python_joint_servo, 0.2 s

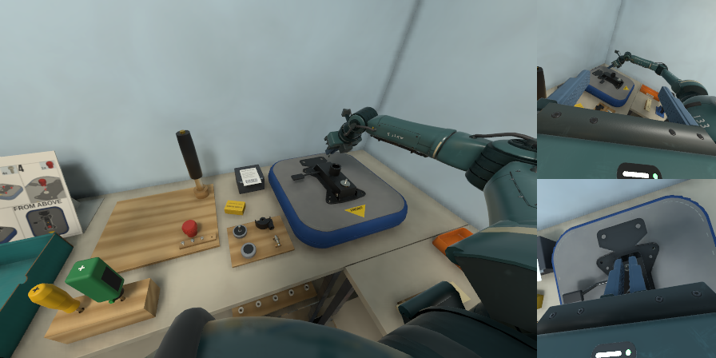R joints 84 66 -88 76 -104 53 21, 613 -487 202, 57 -8 -82, -12 -99 1, 10. L joints 44 54 7 116 -53 71 -11, 376 207 531, 25 -97 -7, -95 -25 15, 110. Torso joints 429. Base. Head -21 39. Camera 109 -30 568, 73 -27 -63, -35 -94 0
right.servo_j([1.469, 1.145, -1.528, 1.319, -1.818, 0.933, 0.375])
right.gripper.move(0.010)
left.servo_j([0.765, 0.938, 0.116, 2.022, -0.930, 1.245, -0.194])
left.gripper.move(0.110)
torso.move(0.429)
base.move(0.000, 0.000, 0.000)
head.move(-0.361, 0.680)

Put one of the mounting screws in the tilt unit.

right.servo_j([1.435, 1.120, -1.557, 1.152, -1.754, 0.848, 0.274])
right.gripper.move(0.000)
left.servo_j([0.762, 0.937, 0.117, 2.023, -0.930, 1.245, -0.195])
